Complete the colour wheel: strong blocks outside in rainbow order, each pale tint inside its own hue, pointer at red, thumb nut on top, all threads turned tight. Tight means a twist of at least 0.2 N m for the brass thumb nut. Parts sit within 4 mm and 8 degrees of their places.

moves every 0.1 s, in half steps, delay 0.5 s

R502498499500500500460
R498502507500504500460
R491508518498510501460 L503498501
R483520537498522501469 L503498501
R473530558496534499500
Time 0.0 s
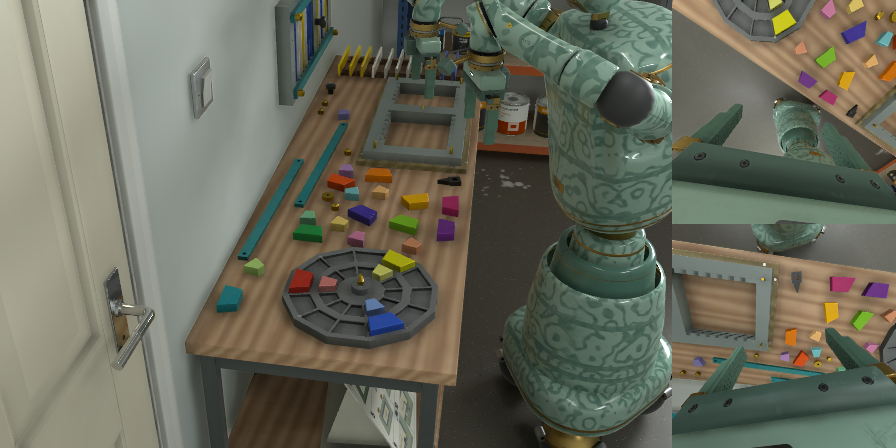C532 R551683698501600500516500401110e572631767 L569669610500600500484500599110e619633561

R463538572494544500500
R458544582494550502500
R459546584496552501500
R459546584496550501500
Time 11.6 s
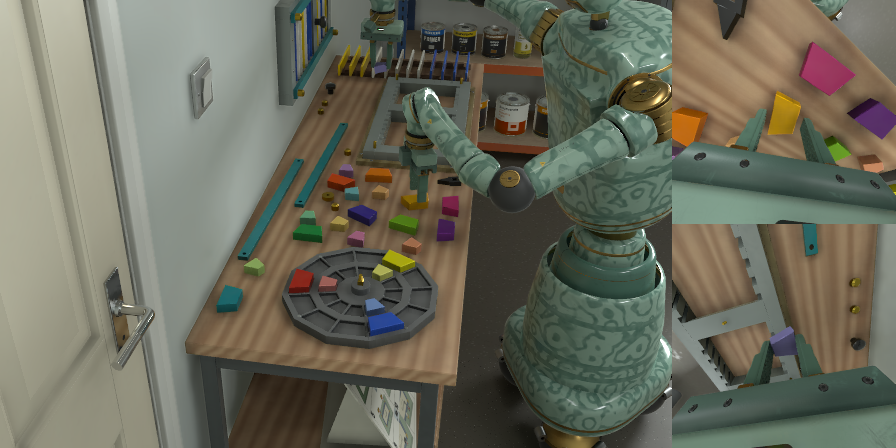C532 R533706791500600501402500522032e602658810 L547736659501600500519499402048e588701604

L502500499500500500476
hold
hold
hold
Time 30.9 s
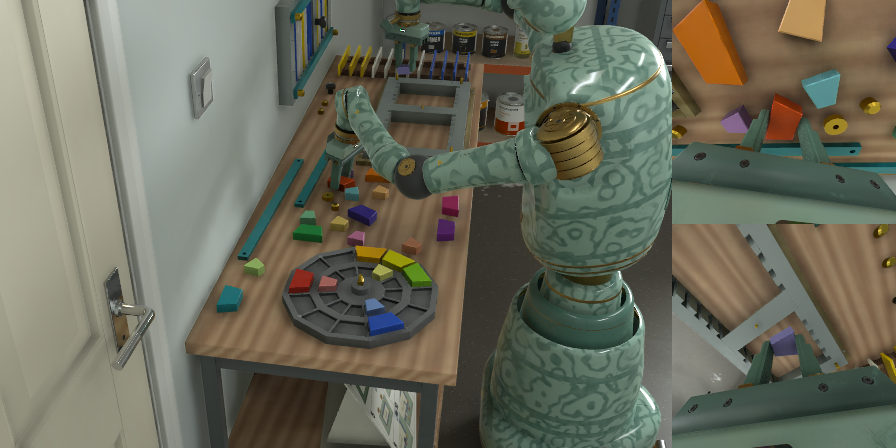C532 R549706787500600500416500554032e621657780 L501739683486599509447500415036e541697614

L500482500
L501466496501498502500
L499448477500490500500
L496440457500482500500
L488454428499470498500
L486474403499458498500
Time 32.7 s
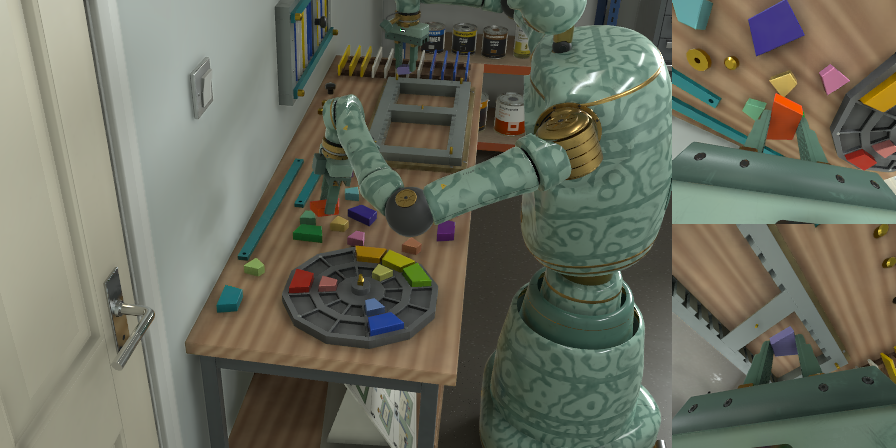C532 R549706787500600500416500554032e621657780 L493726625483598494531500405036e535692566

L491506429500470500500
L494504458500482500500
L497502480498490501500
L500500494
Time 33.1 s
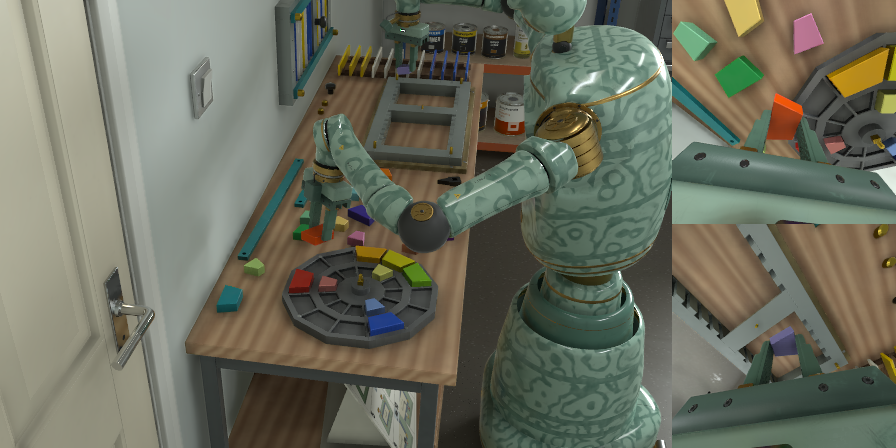C532 R549706787500600500416500554032e621657780 L490728601487598489564500423036e540689550

hold
hold
hold
L503508501
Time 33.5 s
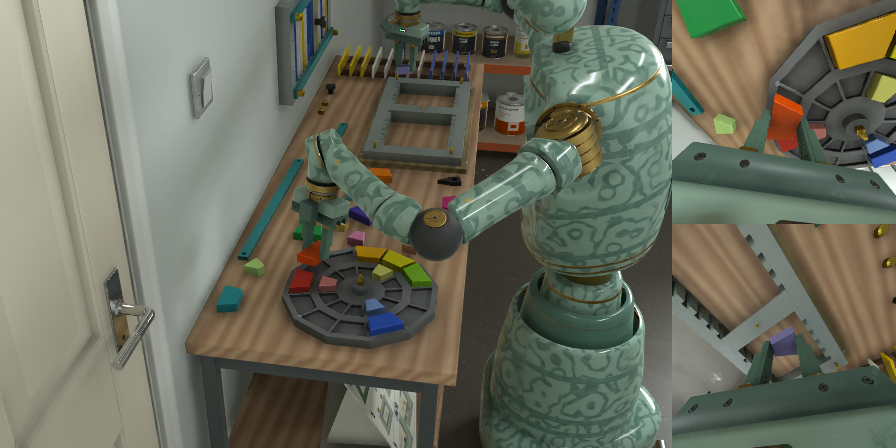C532 R549706787500600500416500554032e621657780 L488729590489599487576499435036e542688545

L504520501501502502500
L504526501
L502524499
L501520502e504520505
L503516501500500500511
L502510499
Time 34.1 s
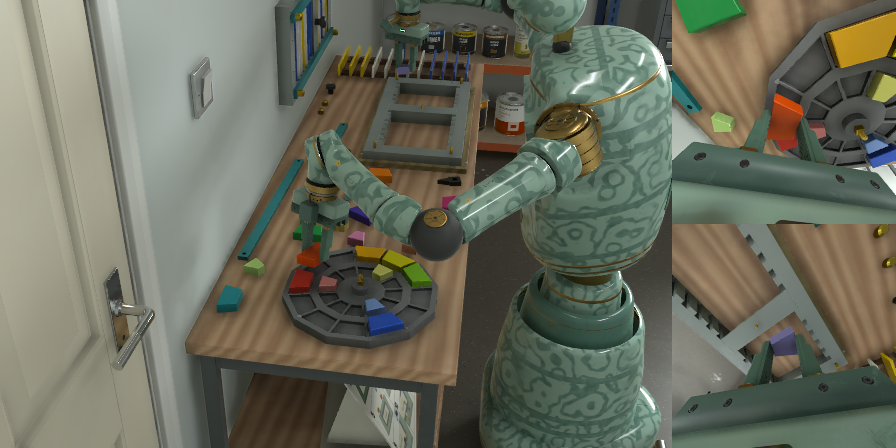C532 R549706787500600500416500554032e621657780 L489730590489598486576499435036e543689544

hold
hold
hold
hold
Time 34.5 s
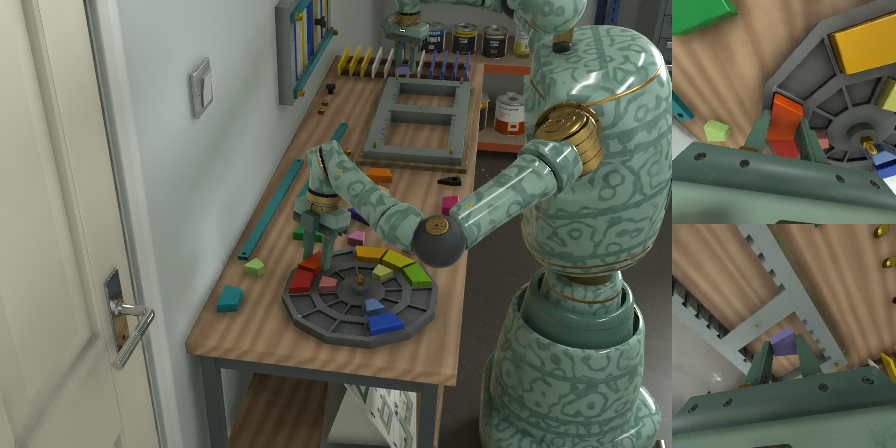C532 R549706787500600500416500554032e621658780 L489736590488598487575500434036e544693545

L500486500
L501470504500502500500
L499462515502512499500
L496464531503526497500
L494478551504542494500
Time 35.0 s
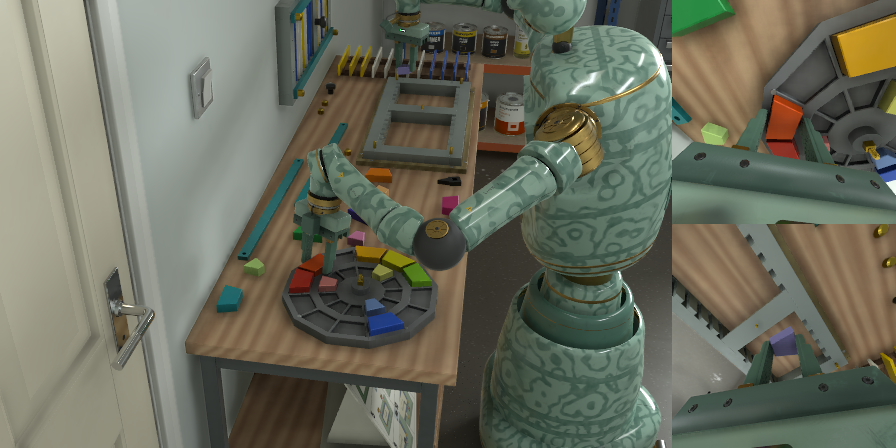C532 R549706787500600500416500554032e621658780 L489736590488598486575500434047e544693545

L492492564504552492500
L492498570506558492500
L493500572506560492500
L495502571503562491500
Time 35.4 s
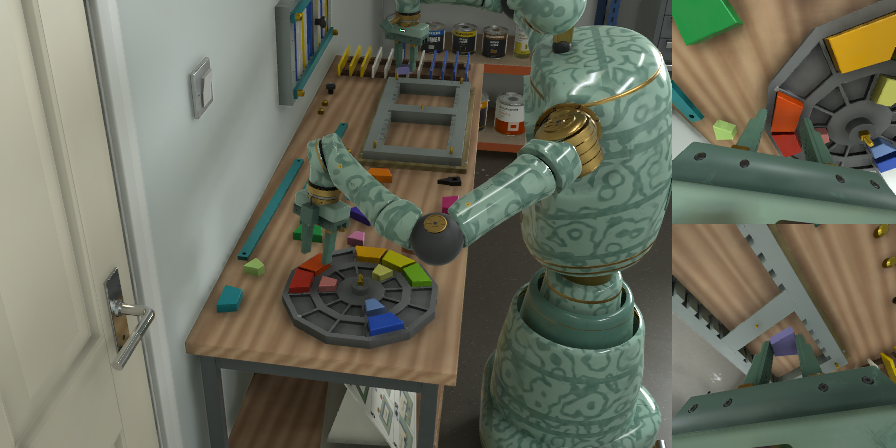C532 R549706787500600500416500554032e621658780 L488729593488599489568500427047e542690546

L495506571501562491500
L493514568499558492500e488518572
L495520559500550494500e494520570
L498518543501536496500
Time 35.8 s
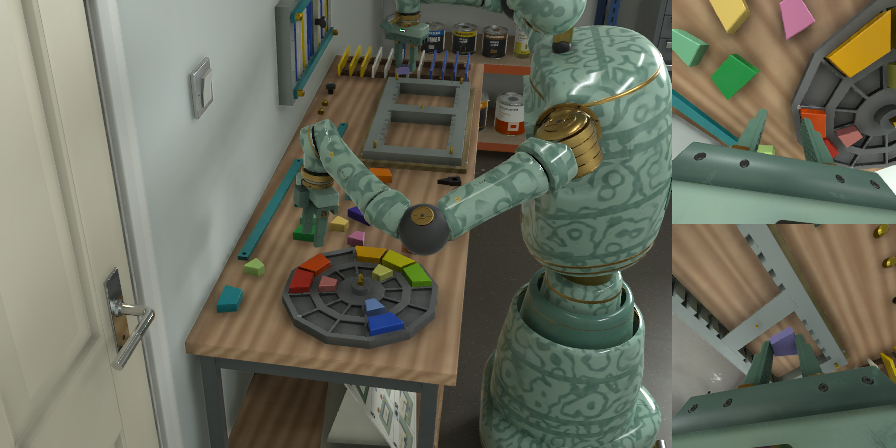C532 R549706787500600500416500554032e621658780 L487729608492600497532500405047e537692557

L500512525499524498500
L499506511499512498500
L499502503
hold
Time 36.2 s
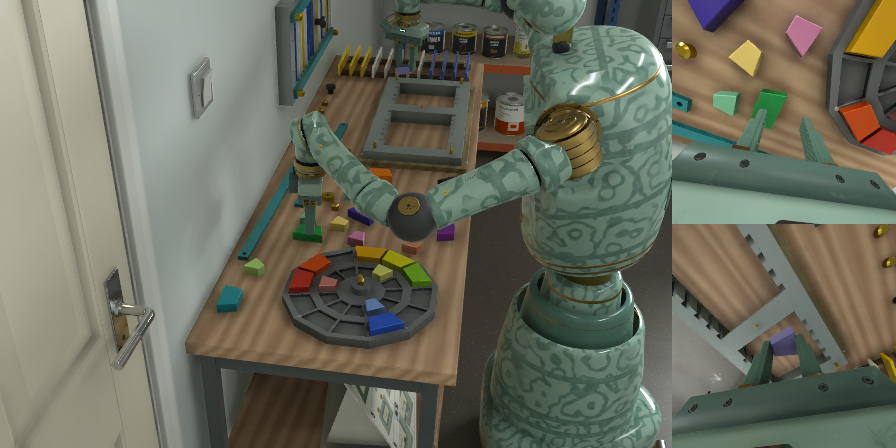C532 R549706787500600500416500554032e621657780 L485732623499600499489499401047e534695573

hold
hold
L502512499501500502500
L502524499501502502500
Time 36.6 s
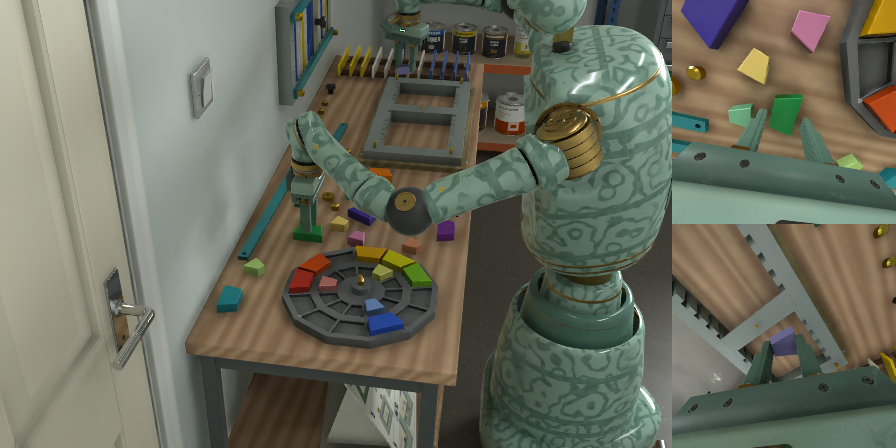C532 R549706787500600500416500554032e621657780 L485733626501600499478499402047e534695577

L502526499
L502520499
L502510499
L500502500501500502477
hold
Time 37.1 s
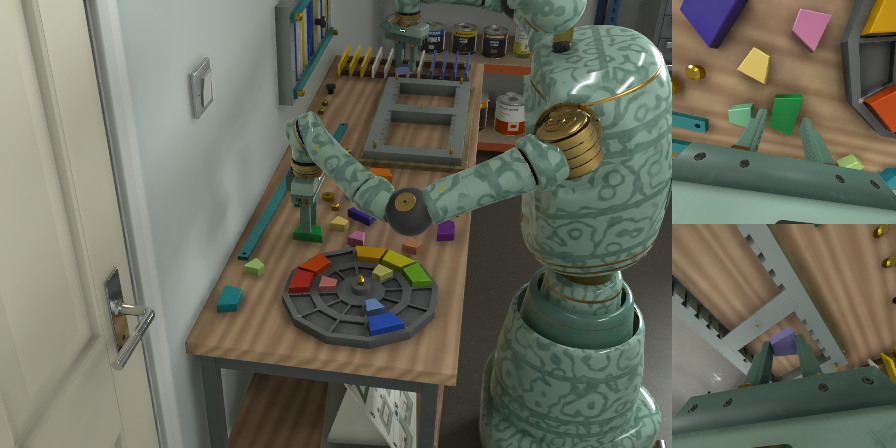C532 R549706787500600500416500554032e621657780 L485736626500600499478499402047e535697577

L502498499500500500500
hold
hold
hold
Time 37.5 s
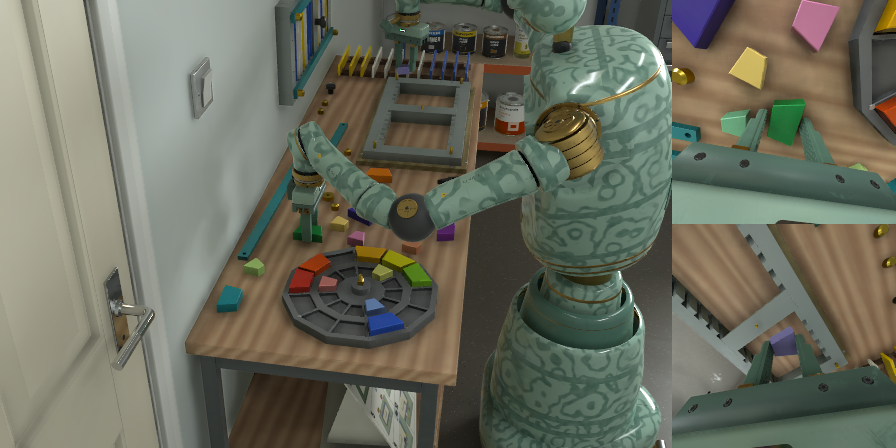C532 R549706787500600500416500554032e621657780 L485739626500600499477499403047e536699577

L500496500
L501484497
L503466497500498500500
L514448487500490500500
L526440472500480500500
L543452452501466497500
L559472436501452497500
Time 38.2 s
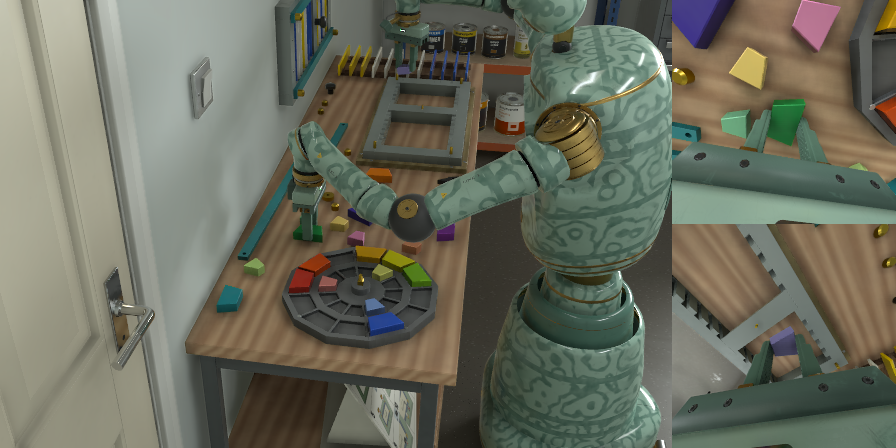C532 R549706787500600500416500554032e621657780 L485739626500600499477499403036e536699577

L566488427501446497500
L569498424501444497500
L571502423501442496500
L571500423499442496500
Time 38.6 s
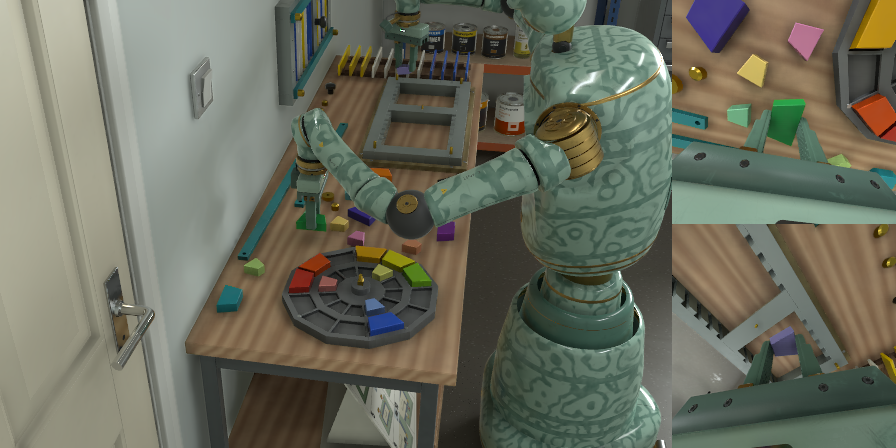C532 R549706787500600500416500554032e621657780 L489728622498600500488499401036e535692567

L569500424499444498500
L569500424501444497500
L569502424501442497500
L569504424499442498500
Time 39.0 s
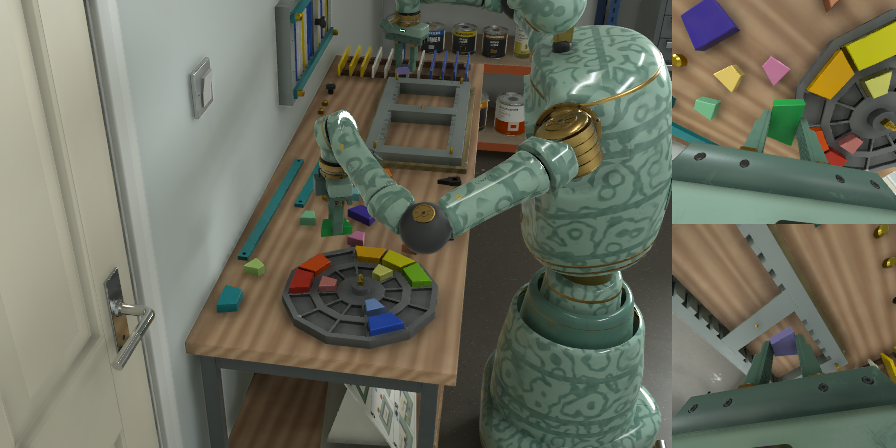C532 R549706787500600500416500554032e621657780 L502726607498600500528501404036e542688545

L569506424499442498500
L569508424499444498500
L564510428499446498500
L556510435499452498500
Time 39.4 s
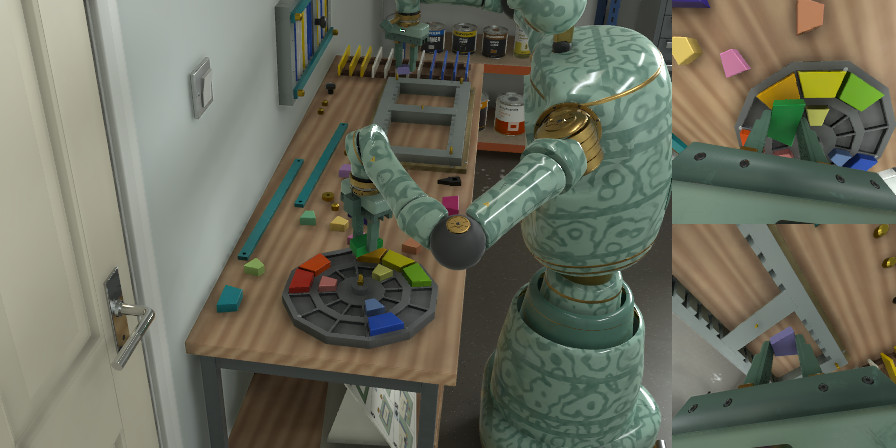C532 R549706787500600500416500554032e621657780 L517726590499600500565501424036e556682527

L541506452500466500500
L526504472500480500500
L514502485500490500500
hold
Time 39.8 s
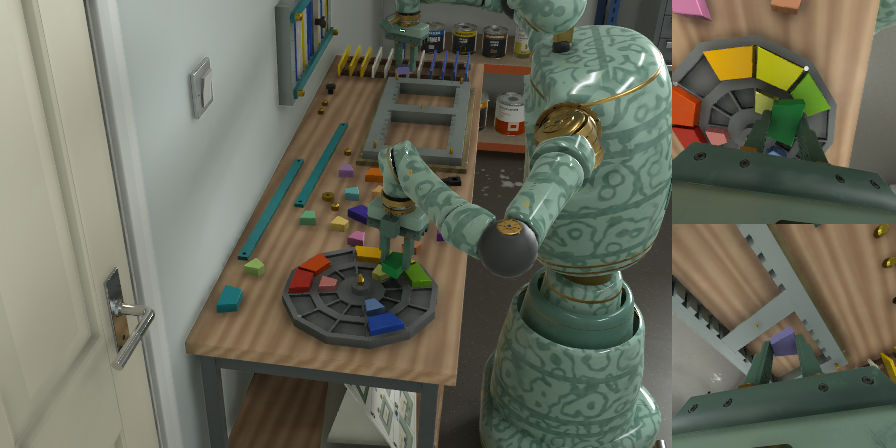C532 R549706787500600500416500554032e621657780 L532727574499600499591501458036e575673513

hold
hold
hold
L501510502499498498500
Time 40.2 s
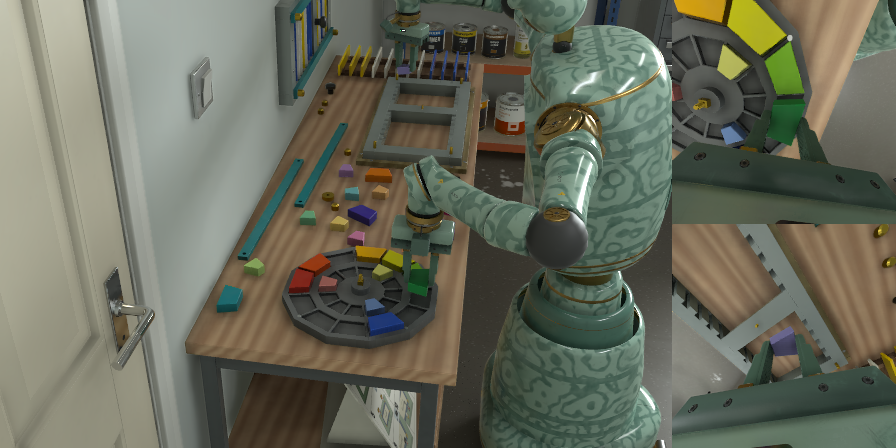C532 R549706787500600500416500554032e621657780 L540729565499600499598501480036e585667509

L501522504
L501528502499498498500
L500526500
L502522499
L502516499500500500511
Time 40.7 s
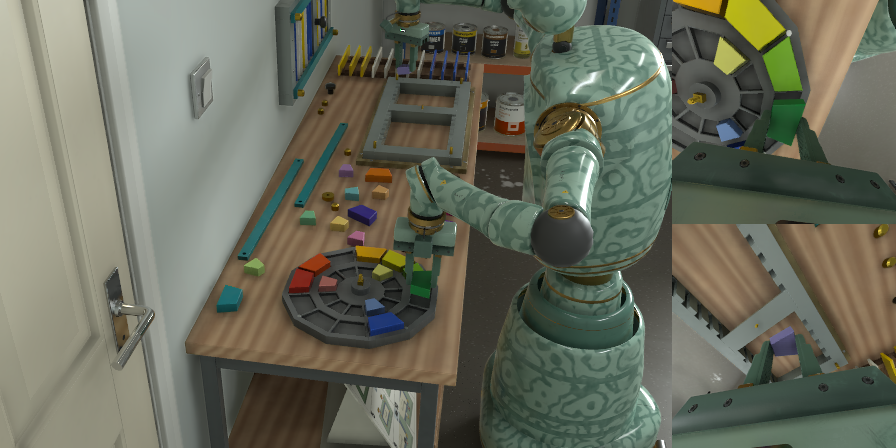C532 R549706787500600500416500554032e621657780 L540729565499600499598501481036e584667509

L500508500
hold
hold
L501484502
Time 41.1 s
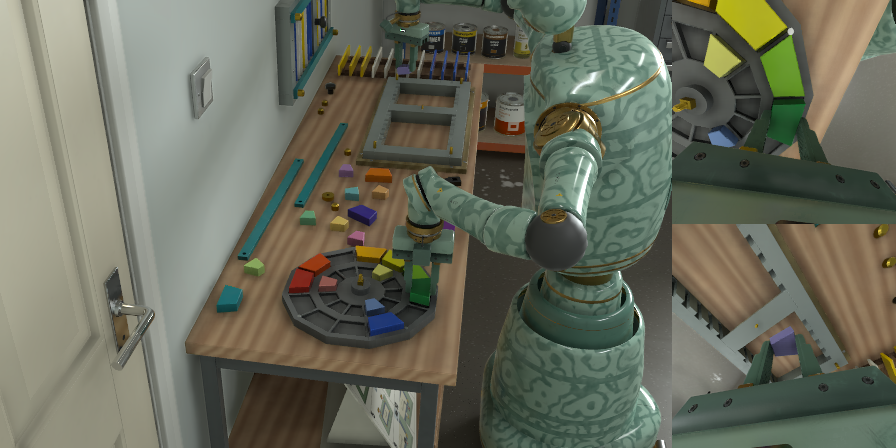C532 R549706787500600500416500554032e621657780 L540735565501600499598499482036e583669510

L500468506
L499458523498500501500
L503460547496500501500
L504474575494500500500
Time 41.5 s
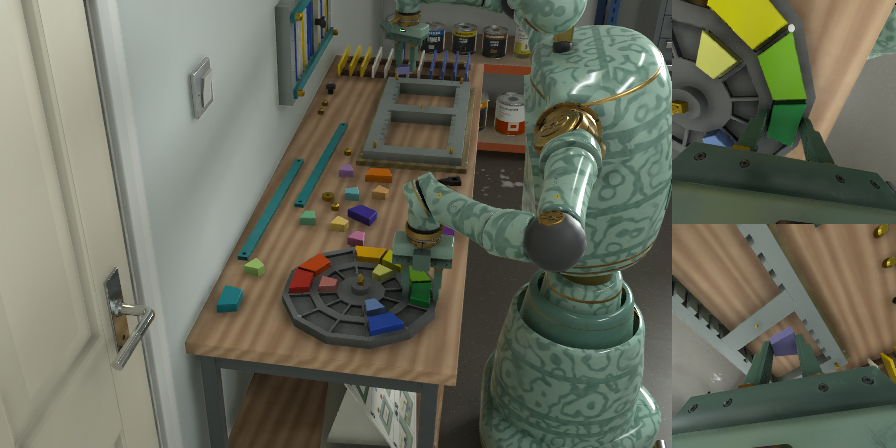C532 R549706787500600500416500554032e621657780 L540737565501600498598499482047e583669510

L509488594492500501500
L516496604494500500500
L523498606494498502500
L531500604494498502500
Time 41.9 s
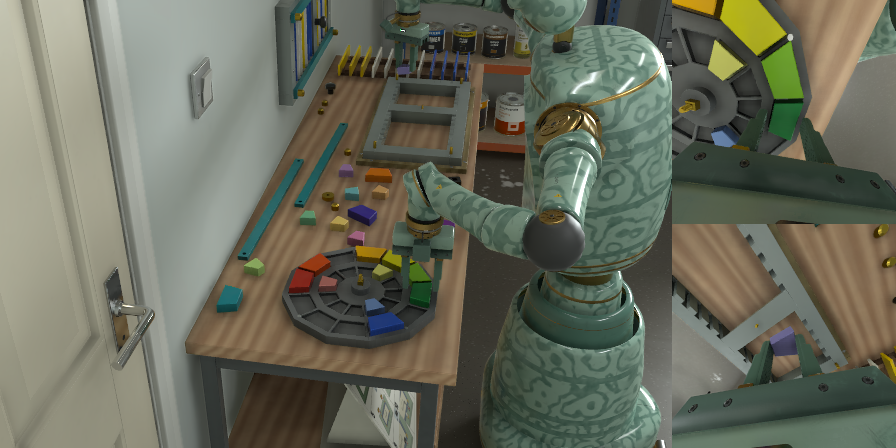C532 R549706787500600500416500554032e621657780 L540730569500600498598499482047e578671511

L536500602494498500500
L544504599494498500500
L549510595494500500500
L553514588496500499500
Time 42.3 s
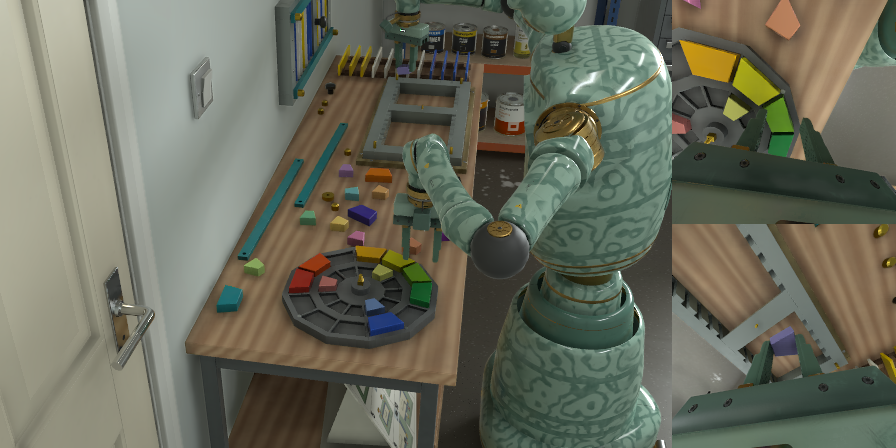C532 R549706787500600500416500554032e621657780 L542728590499600493598499482047e556682527

L554518579496498499500e461508617
L543516557496498501500e477512588
L526510533498500501500
L513504514
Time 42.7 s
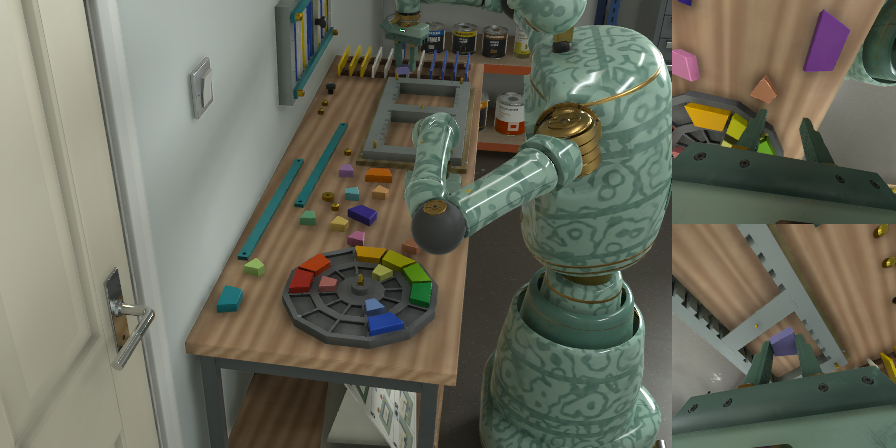C532 R549706787500600500416500554032e621657780 L550728612498599487598500482047e537682552

L506502504
hold
hold
hold
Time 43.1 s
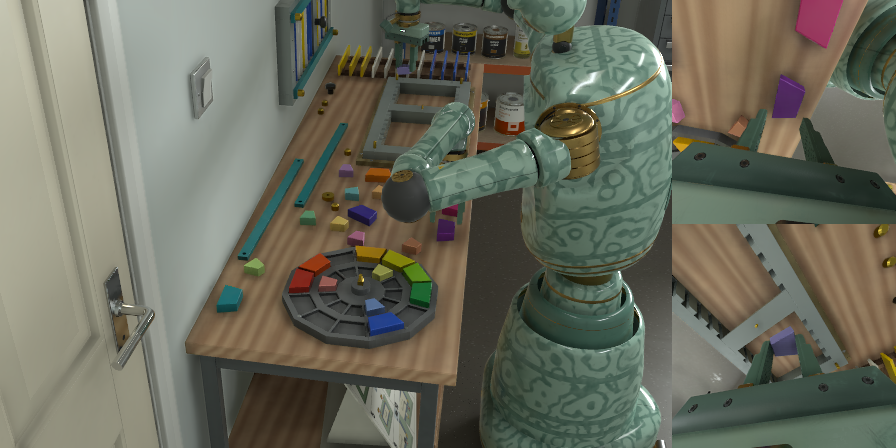C532 R549706787500600500416500554032e621657780 L559732627496598482598500483047e531683572

L497508503
L494516506
L495524504
L496526501498500501500
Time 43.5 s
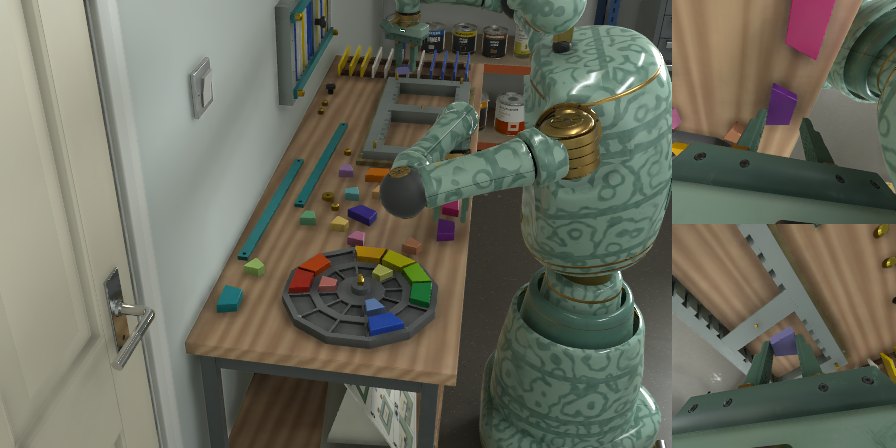C532 R549706787500600500416500554032e621657780 L560732628497598482598500483047e531683573

L500522500
L500514500
L502508499
hold
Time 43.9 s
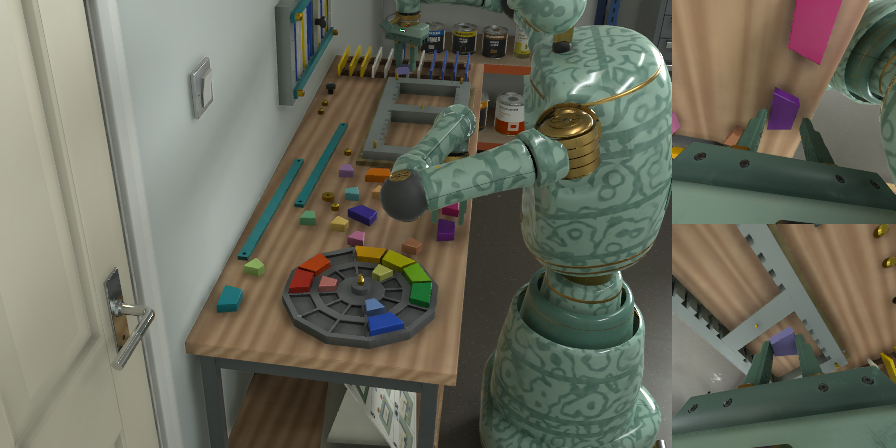C532 R549706787500600500416500554032e621657780 L559736629497598483598500483047e531686573

hold
L500498500500500500477
hold
hold
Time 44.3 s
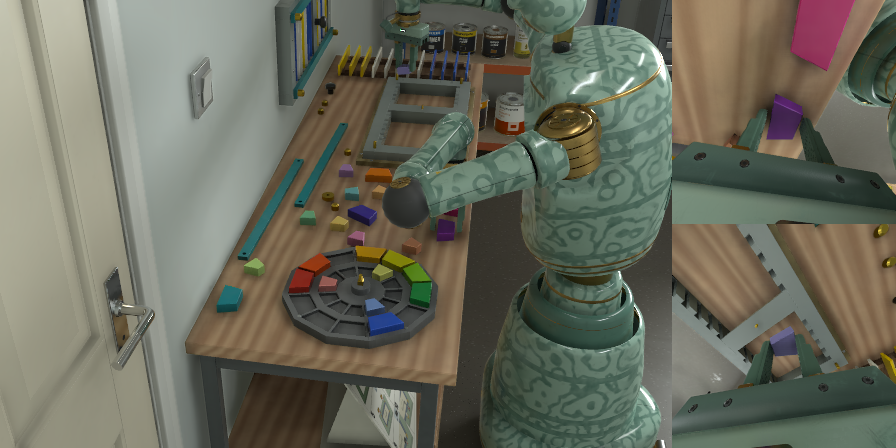C532 R549706787500600500416500554032e621657780 L559739629497598482598500483047e532689573

hold
L502496499
L501482497
L499464496500498500500
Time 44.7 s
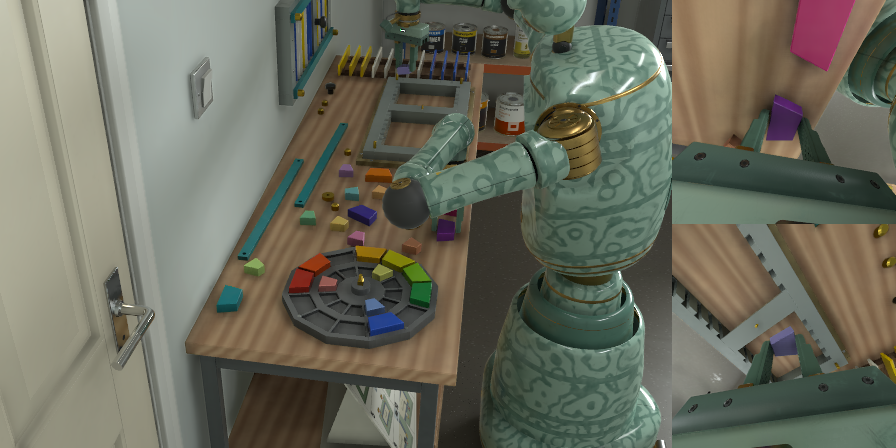C532 R549706787500600500416500554032e621657780 L559739629497598482598500483036e532689573

L489442485500490500500e490448482
L475426470500482500500e495436460
L458428451500478500500e505436433
L446440434498476501500e519446411
L439466426498474501500
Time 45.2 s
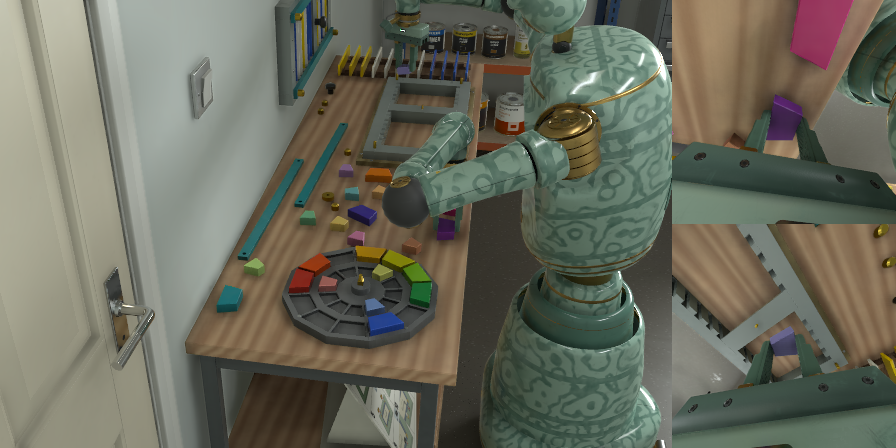C532 R549706787500600500416500554032e621657780 L559737629497598482599500483036e531685573

L436486422498474501500
L433498421498474501500
L434500423498474501500
L434502423498474501500
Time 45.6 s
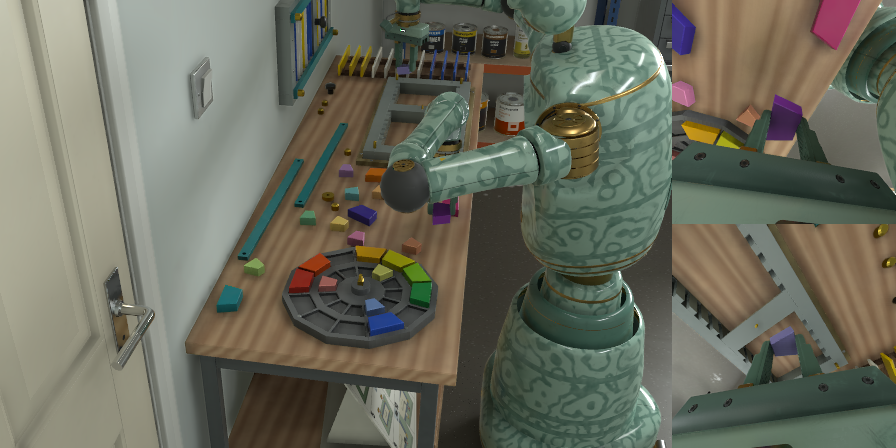C532 R549706787500600500416500554032e621658780 L552722621499598482600500496036e532672559

L433500421499474503500e543508445
L433500421499474503500
L436502422498474501500
L436504422498474501500
